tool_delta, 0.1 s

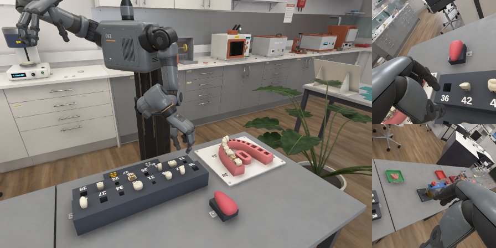R -437 58 728, 0 100 0, -42 0 -91, 96, tips 17 -13 122, 29 106 123, 6 107 125, -18 107 121. L -6 439 686, 6 100 -3, -91 6 42, 14, tips 17 -26 124, 25 -67 125, 6 -44 75, -13 -41 66. Base. Camera 571, 0 44 90, 100 -1 0

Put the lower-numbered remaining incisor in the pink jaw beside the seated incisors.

R500500500 L518532499500502518501t500500500i499501500m500500500r500500499 B500500500
